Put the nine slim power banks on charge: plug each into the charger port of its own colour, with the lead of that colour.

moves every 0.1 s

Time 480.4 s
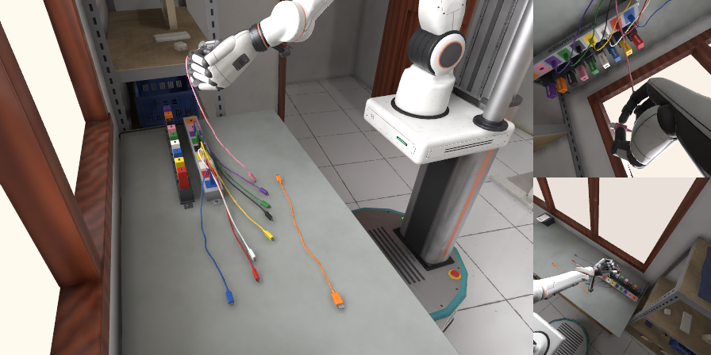C537 R451584487415504553463566435001t525550655i528580658m509564589r486561579l468559572e596495497

R499499499
hold
hold
hold
hold
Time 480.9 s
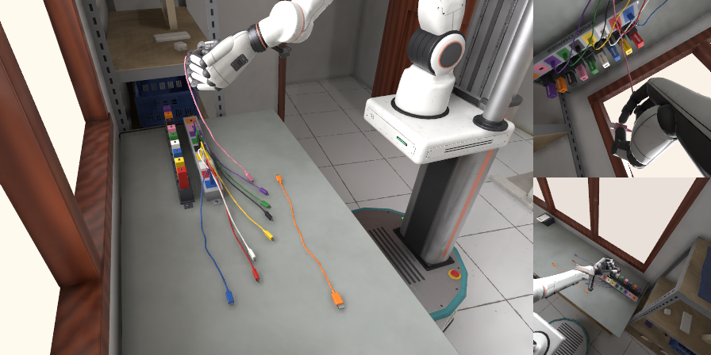C537 R451584486416504554462567436001t525550655i528580658m509564589r486561579l468559572e595495496

hold
R502498501
hold
hold
hold
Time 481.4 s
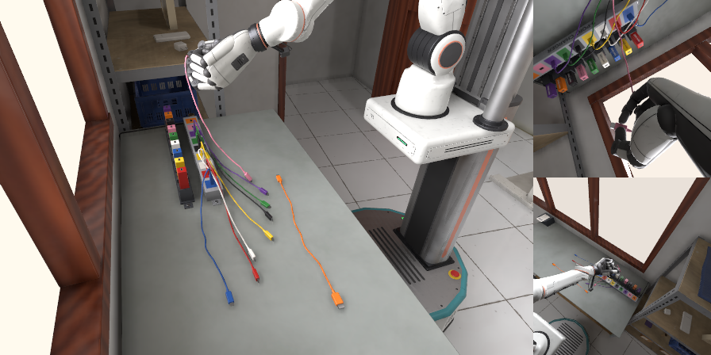C537 R451584486416504554462566436001t525550655i528580658m509564589r486561579l468559572e596495496

R501500502
R501501504
R502501506
R503502508499499500500
R503503511
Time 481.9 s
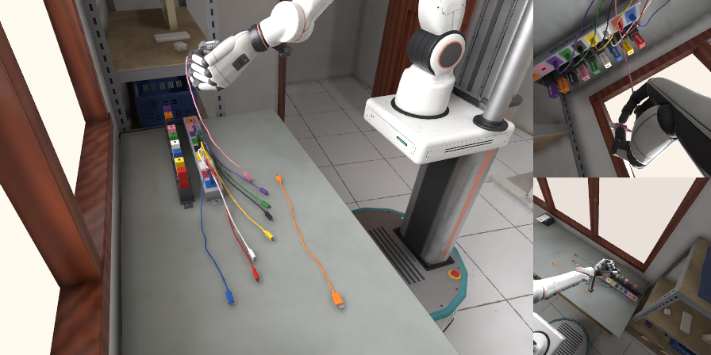C537 R451585488415504553463566435001t525550655i528580658m509564589r486561579l468559572e596495497

R503503514500499499500
R504505515500499499500
R504506517500498499500
R504508520499498499500
R505509522499498499500
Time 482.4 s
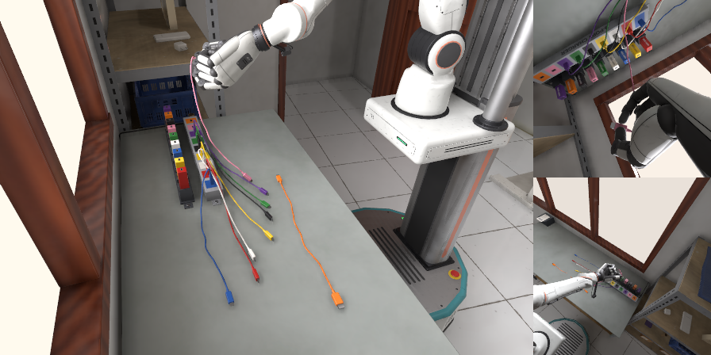C537 R453588497414506550466566434001t525550655i528580658m509564589r486561579l468559572e597495500

R505512524499498499500
R505513524498498499500
R505516524498498499500
R505517523497498500500
R504520522496497500500
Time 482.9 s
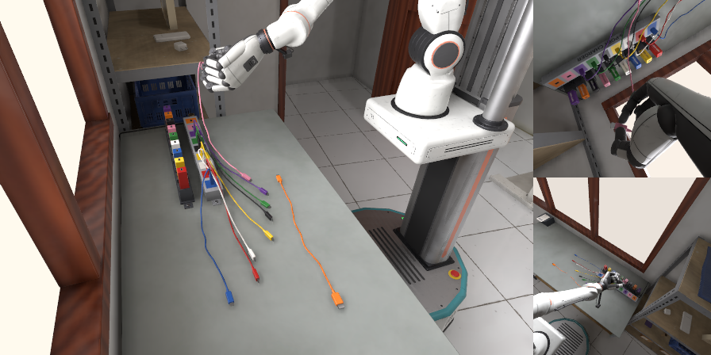C537 R455596508412509547469565430001t525550655i528580658m509564589r486561579l468559572e595495503

R502521522495497500500
R501524521493497499500
R499525519491496499500
R497526518490495499500
R496527517489495499500
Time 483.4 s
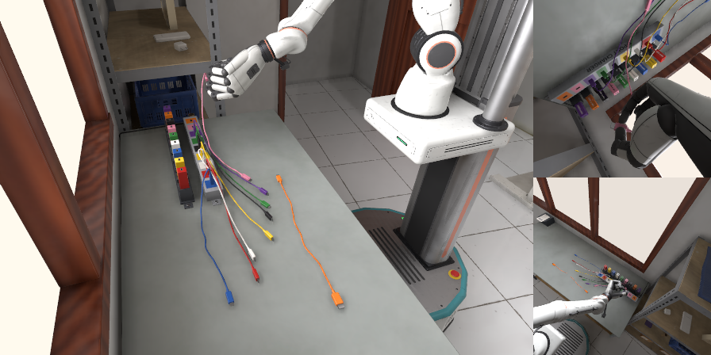C537 R455611519409516538476554419001t525550655i528580658m509564589r486561579l468559572e585499509

R494527514488495499500
R492527513487494498500
R490526511486492498500
R489525509486491498500
R488525507487491497500
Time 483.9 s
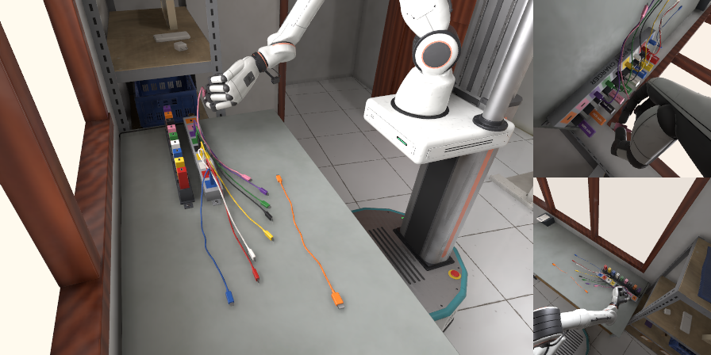C537 R450626524406527521488532406001t525550655i528580658m509564589r486561579l468559572e569509521

R486523506487490497500
R486521505487489497500
R487520504488489497500
R488517503490490498500
R490514502492491498500
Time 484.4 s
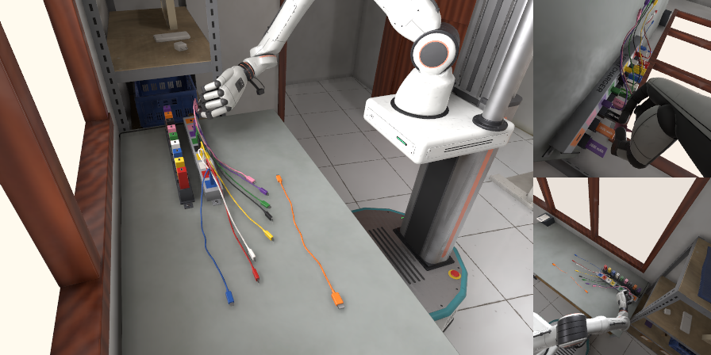C537 R442638525406535495509510401001t525550655i528580658m509564589r486561579l468559572e556526534

R491511502493492498500
R492509501494493499500
R494507500495494499500
R496506500497495499500
R497503500498497500500
